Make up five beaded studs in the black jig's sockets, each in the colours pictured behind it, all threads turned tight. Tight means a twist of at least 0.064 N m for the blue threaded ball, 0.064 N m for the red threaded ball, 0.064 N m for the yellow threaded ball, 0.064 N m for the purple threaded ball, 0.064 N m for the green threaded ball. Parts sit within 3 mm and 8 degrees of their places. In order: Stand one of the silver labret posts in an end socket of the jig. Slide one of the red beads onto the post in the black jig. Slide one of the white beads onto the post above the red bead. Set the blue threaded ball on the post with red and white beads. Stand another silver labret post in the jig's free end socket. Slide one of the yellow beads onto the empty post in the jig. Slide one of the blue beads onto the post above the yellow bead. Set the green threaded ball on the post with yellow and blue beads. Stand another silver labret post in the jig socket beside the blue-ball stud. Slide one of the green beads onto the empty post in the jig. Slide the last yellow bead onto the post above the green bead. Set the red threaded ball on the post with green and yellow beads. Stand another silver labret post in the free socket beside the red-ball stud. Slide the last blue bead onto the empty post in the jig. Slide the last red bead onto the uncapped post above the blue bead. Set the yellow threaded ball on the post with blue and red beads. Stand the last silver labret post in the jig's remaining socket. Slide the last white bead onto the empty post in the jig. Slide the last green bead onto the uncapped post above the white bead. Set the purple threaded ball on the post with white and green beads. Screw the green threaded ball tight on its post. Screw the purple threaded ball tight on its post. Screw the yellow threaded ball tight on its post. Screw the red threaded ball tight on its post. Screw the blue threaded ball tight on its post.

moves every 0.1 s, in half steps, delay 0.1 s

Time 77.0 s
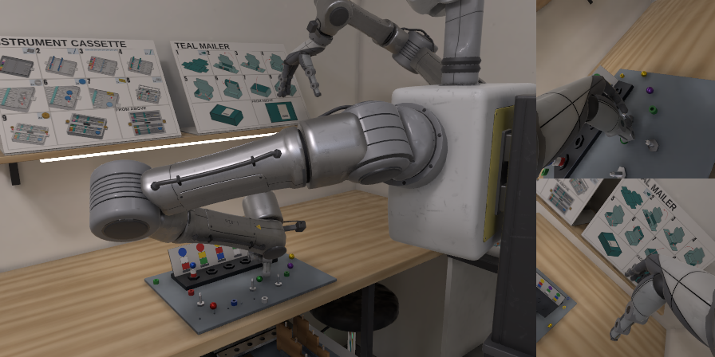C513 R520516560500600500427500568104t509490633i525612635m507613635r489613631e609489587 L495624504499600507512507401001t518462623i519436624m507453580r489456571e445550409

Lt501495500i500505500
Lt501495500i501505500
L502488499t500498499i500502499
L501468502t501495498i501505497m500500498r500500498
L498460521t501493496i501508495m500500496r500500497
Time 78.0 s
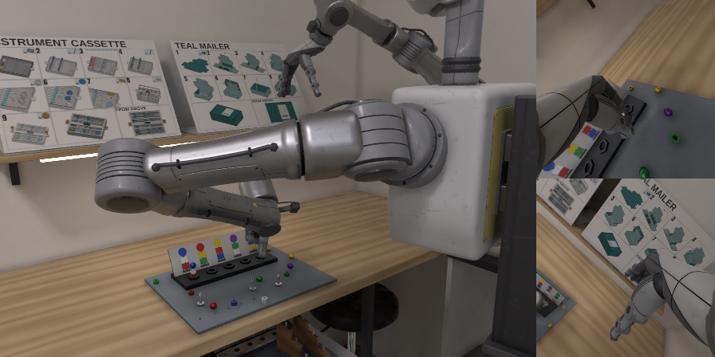C513 R520516560500600500427500568104t509490633i525612635m507613635r489613631e609489587 L492617518499600506511506401000t518458622i519440624m507453575r489456566e444542422

L497508524t501492497m500500497r500499497
hold
Lt501492497m500500497r500499497
hold
hold
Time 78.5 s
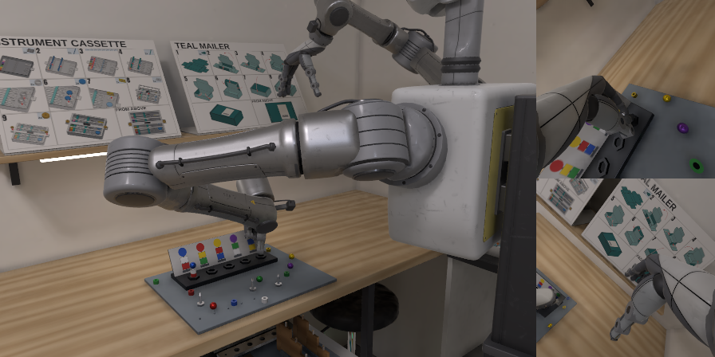C513 R520516560500600500427500568104t509490633i525612635m507613635r489613631e609489587 L491618525499600506510506401000t518457622i519440624m507453571r489455562e445542428

L500500497t500492497i501508496m500499498r499498499
L500502497
L500504497
L502504499
L502506499
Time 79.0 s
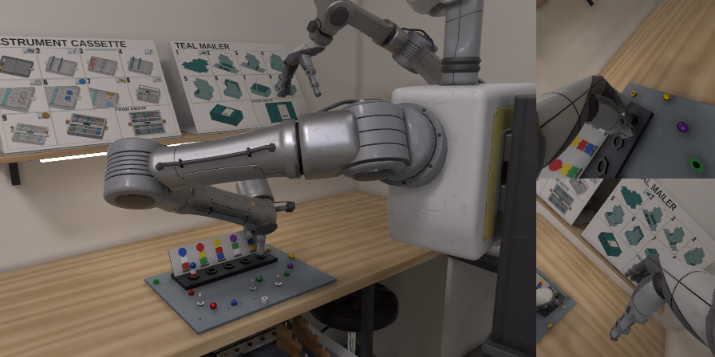C513 R520516560500600500427500568104t509490633i525612635m507613635r489613631e609489587 L491619525499600506510506401000t518457622i519440624m507452568r488453560e445543427

L502506499
L502506499
hold
hold
hold
Lt500496499i501504499
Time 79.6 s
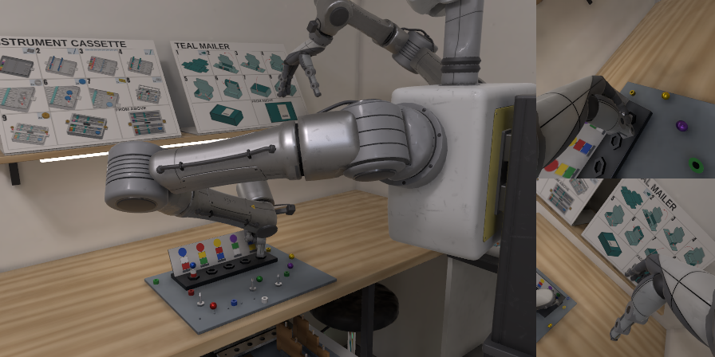C513 R520516560500600500427500568104t509490633i525612635m507613635r489613631e609489587 L491621525499600506510506401000t518457622i519440624m507452568r488453560e445545427

Lt500501500i500501500
Li500499500
hold
Lt500500499i500499499
Lt500501500i500499500
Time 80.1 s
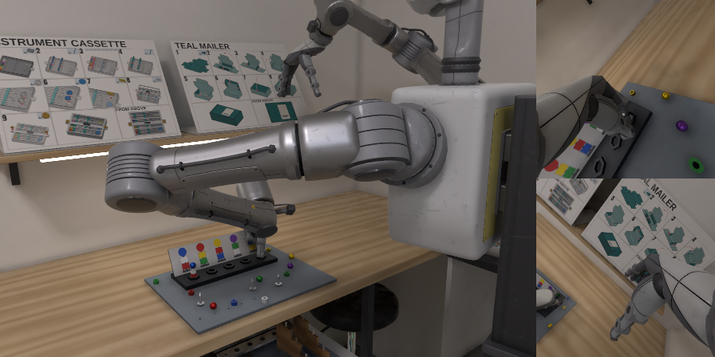C513 R520516560500600500427500568104t509490633i525612635m507613635r489613631e609489587 L491621525499600506510506401000t518459622i519439624m507452568r488453560e445545427

Lt499505500i499495500m500500501
Lt499509500i499491500m500501506r500502505
Li499493500m500502508r500501505
Lm500501508r500501506
Lm500500506r501501506
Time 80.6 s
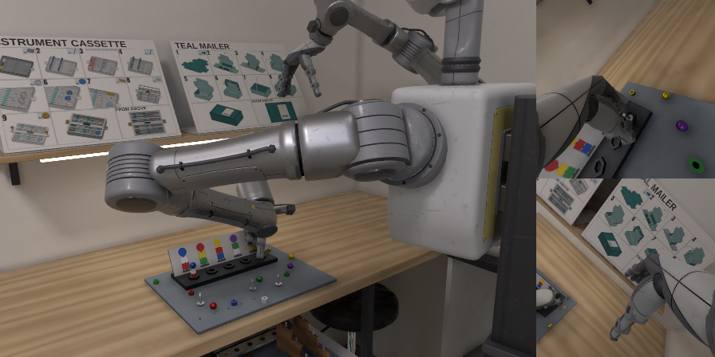C513 R520516560500600500427500568104t509490633i525612635m507613635r489613631e609489587 L491621525499600506510506401009t517467622i518431624m507454574r489454565e445545427

Lm500499504
Lr501502504
Lm500499502r500501502
L499484498502506499500m500500501
L496458498500514497500
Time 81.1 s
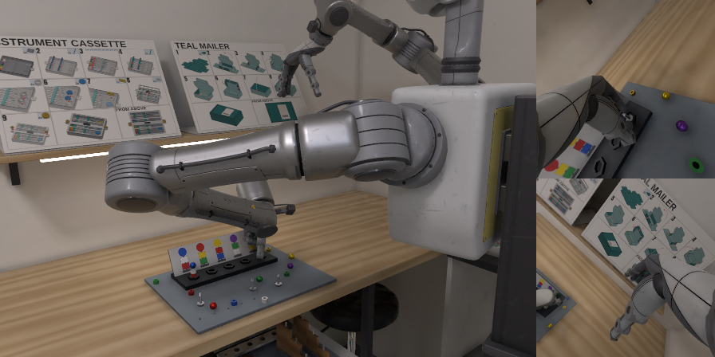C513 R520516560500600500427500568104t509490633i525612635m507613635r489613631e609489587 L491621525500600506510506401011t517468622i518430624m507453580r489457571e445545427

L481438494498524497500
L459428487497534495500
L434438483498542494500e501360480
L417460480497544492500
L416480481495538493500
